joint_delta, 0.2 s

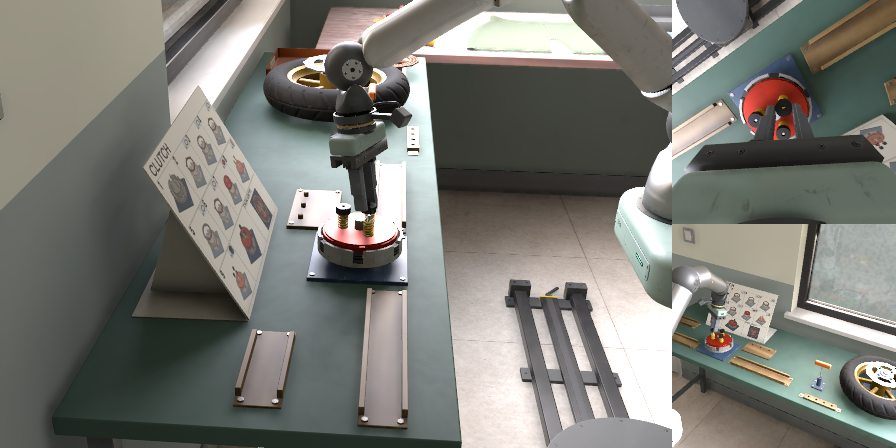R joints -3 42 12 79 0 67 -142, 608 127 126, -15 10 -98, 44 90 2, 24. Torso joints 486. Base. Camera 586 1380 700, 5 -90 -44, -100 -6 2

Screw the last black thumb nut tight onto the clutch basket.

R500501500501500498500494 B500500500
